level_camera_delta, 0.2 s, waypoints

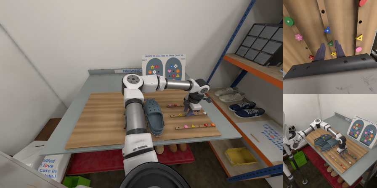R 312 523 400, 0 100 0, 8 0 -100, 31. Base. Camera 570, 0 66 75, 100 0 0

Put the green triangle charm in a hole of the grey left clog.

R500505500500500500500 B500500500
